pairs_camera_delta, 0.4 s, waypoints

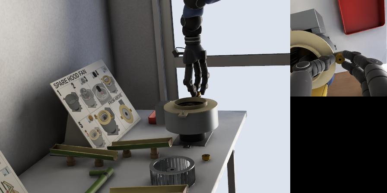R 192 -23 1817, 9 96 26, 56 -27 78, 15, tips 0 -20 176, 15 17 177, -15 19 178. Base. Camera 1412, -9 -96 -26

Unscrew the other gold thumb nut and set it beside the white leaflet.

position x=-1 y=-1 z=+2 rotation rx=+4.2 ry=+42.9 rz=+11.7 grip=+17 thumb thumb_x=+0 thumb_y=-9 thumb_z=+1 index index_x=+0 index_y=+10 index_z=+1 middle middle_x=+0 middle_y=+9 middle_z=+0 | base forward=+0 left=+0 turn_left=+0.0
